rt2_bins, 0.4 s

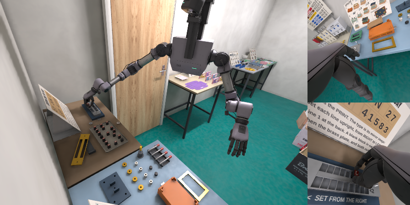R 384 -743 62, 2 -1 -100, 71 -71 1, 7, tips 15 31 124, 22 61 126, 5 45 62, -12 43 56, -28 40 51. L 487 386 198, 0 0 -100, -100 0 0, 96, tips 15 12 123, 26 -105 124, 5 -106 125, -16 -106 122, -40 -102 103. Base. Camera 1214 162 795, -81 -29 -51, -38 92 8

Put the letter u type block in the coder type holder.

0 133 136 139 128 128 128 230 128 127 128 128 130 128 128 128 131 128 127 131 128 127 130 128 128 128 128 128 128 0 128 128 128 128 128 128 128 128 128 128 128 128 128 128 128 128 128 128
